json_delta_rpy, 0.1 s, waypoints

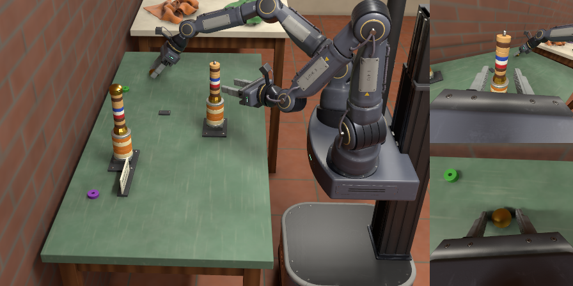R 754 -376 777, 65 11 -76, 17 -99 0, 57. L 444 51 945, 77 -62 -14, -63 -78 0, 50. Base. Camera 429 1582 1760, 4 -83 -56, -100 -4 0

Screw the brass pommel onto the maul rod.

{"right": {"position": {"x": -0.5, "y": 0.8, "z": 0.1}, "rotation": {"roll": 0.0, "pitch": 0.0, "yaw": 0.4}, "grip": 0.15}, "left": {"position": {"x": 0.3, "y": 0.3, "z": 0.6}, "rotation": {"roll": 0.3, "pitch": 0.4, "yaw": 0.0}}, "base": {"forward": 0.0, "left": -0.5, "turn_left": 0.0}}
